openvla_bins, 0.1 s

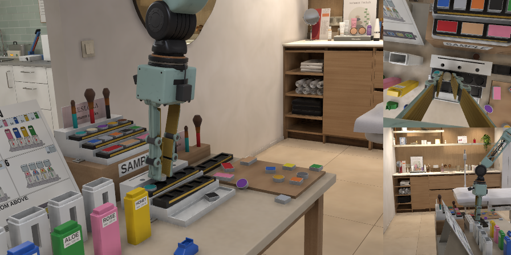R -73 94 1101, -8 97 22, 59 -13 80, 28. Camera 455, -5 -97 -25

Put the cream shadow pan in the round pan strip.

128 131 128 128 128 128 26
